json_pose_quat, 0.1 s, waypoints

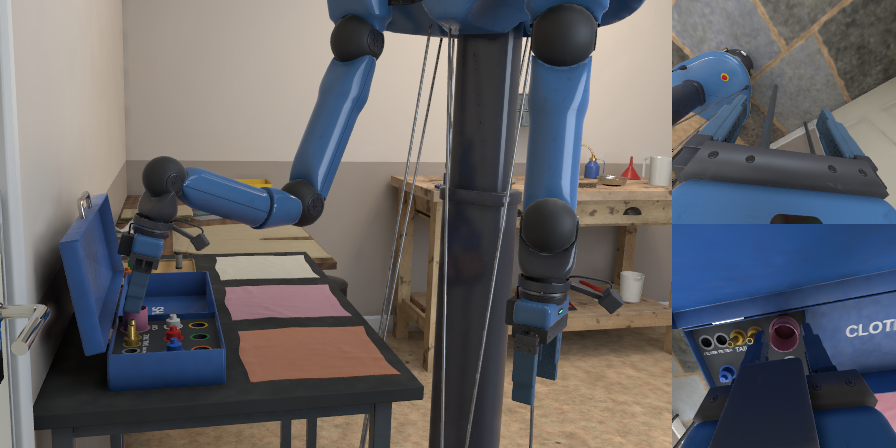R 575 -349 96, 19 -17 -97, -68 -74 0, 48. L 430 320 72, 0 0 -100, 100 0 0, 94. Base. Camera 1352 588 455, -82 -54 -18, -56 83 3
{"right": {"position": [0.575, -0.349, 0.096], "rotation": [0.045, 0.924, -0.360, 0.119], "gripper": 0.048}, "left": {"position": [0.430, 0.320, 0.072], "rotation": [0.000, -0.706, -0.708, 0.000], "gripper": 0.094}, "base": [0.000, 0.000, 0.000]}

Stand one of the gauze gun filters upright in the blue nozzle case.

{"right": {"position": [0.558, -0.361, 0.116], "rotation": [0.048, 0.925, -0.358, 0.116]}, "left": {"rotation": [0.000, -0.702, -0.712, 0.000]}}
